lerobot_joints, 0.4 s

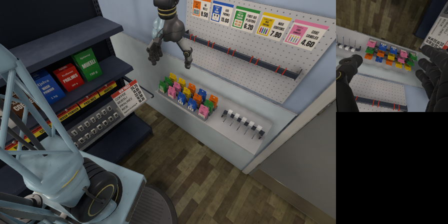R joints 10 2 1 107 0 66 -93, 588 -84 456, 9 -2 -100, 10 99 -1, 119, tips 0 -75 176, 30 67 178, 0 67 178, -30 67 178. Torso joints 543. Base. Camera 43 -285 835, 57 24 -78, 35 -94 -4
{"j1.pos": 9.9, "j2.pos": 1.8, "j3.pos": 1.0, "j4.pos": 106.6, "j5.pos": -0.4, "j6.pos": 66.4, "j7.pos": -93.0, "grip.pos": 78, "thumb_x.pos": 0.0, "thumb_y.pos": -74.9, "thumb_z.pos": 176.4, "index_x.pos": 30.3, "index_y.pos": 67.4, "index_z.pos": 178.1, "middle_x.pos": 0.0, "middle_y.pos": 67.4, "middle_z.pos": 178.1, "ring_x.pos": -30.3, "ring_y.pos": 67.5, "ring_z.pos": 178.1, "t1.pos": 543.3, "forward.pos": 0.0, "left.pos": 0.0, "turn_left.pos": 0.0}

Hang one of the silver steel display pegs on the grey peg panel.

{"j1.pos": 14.1, "j2.pos": 7.6, "j3.pos": -2.6, "j4.pos": 109.1, "j5.pos": 0.6, "j6.pos": 54.1, "j7.pos": -97.1, "grip.pos": 59, "thumb_x.pos": 0.0, "thumb_y.pos": -62.0, "thumb_z.pos": 175.3, "index_x.pos": 30.3, "index_y.pos": 48.5, "index_z.pos": 177.9, "middle_x.pos": 0.0, "middle_y.pos": 48.5, "middle_z.pos": 177.9, "ring_x.pos": -30.3, "ring_y.pos": 48.5, "ring_z.pos": 177.9, "t1.pos": 543.3, "forward.pos": 0.0, "left.pos": 0.0, "turn_left.pos": 0.0}
